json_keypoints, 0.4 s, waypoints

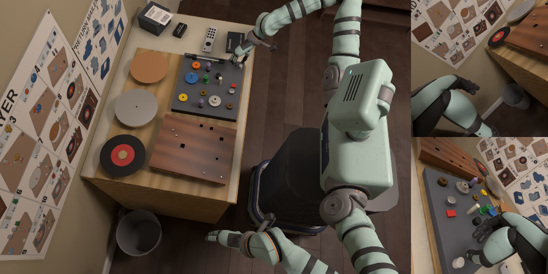R 455 -368 97, 0 0 -100, 86 50 0, 21, tips 13 22 104, 20 56 105, 5 57 105. L 430 358 192, 0 0 -100, -100 0 0, 81, tips 13 10 103, 18 -89 104, 3 -90 105. Base. Camera 522 422 1095, 2 -39 -92, -99 -16 4
{"right": {"points": [455.4, -368.2, 217.4, 437.6, -378.7, 97.4, 473.4, -357.8, 97.4], "thumb": [12.5, 22.4, 104.2], "index": [19.9, 56.3, 105.3], "middle": [5.2, 56.7, 105.2]}, "left": {"points": [429.8, 357.9, 312.3, 379.4, 358.4, 192.3, 480.0, 358.5, 192.2], "thumb": [12.7, 10.3, 103.3], "index": [17.8, -89.0, 104.3], "middle": [3.4, -89.5, 105.2]}, "base": [0.0, 0.0, 0.000]}

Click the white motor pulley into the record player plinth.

{"right": {"points": [448.3, -378.3, 210.3, 429.8, -388.9, 90.3, 465.9, -367.8, 90.2], "thumb": [12.2, 21.5, 104.5], "index": [19.9, 56.7, 105.8], "middle": [5.3, 56.9, 105.3]}, "left": {"points": [430.2, 357.3, 312.3, 379.7, 357.8, 192.4, 480.3, 357.9, 192.2]}, "base": [0.1, 0.1, 0.000]}
